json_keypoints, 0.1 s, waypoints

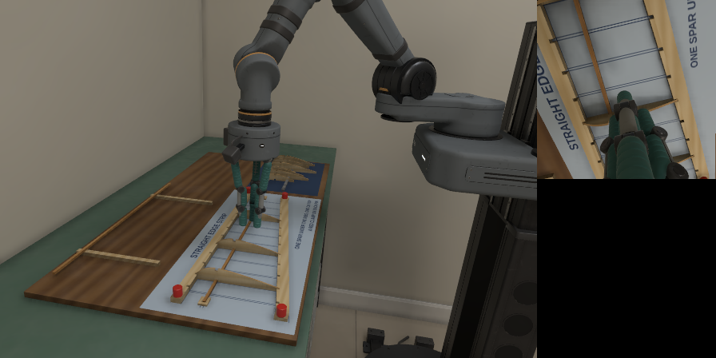R 498 233 874, 0 1 -100, -87 -50 -1, 19. Base. Camera 331 941 1224, 18 -92 -34, -98 -20 4
{"arm": {"points": [497.3, 232.5, 994.1, 514.6, 243.1, 874.2, 481.1, 223.7, 873.9]}, "base": [0.0, 0.0, 0.000]}

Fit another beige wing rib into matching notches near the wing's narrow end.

{"arm": {"points": [498.8, 128.5, 994.4, 516.6, 138.2, 874.6, 483.1, 118.8, 874.3]}, "base": [0.0, -0.1, 0.000]}
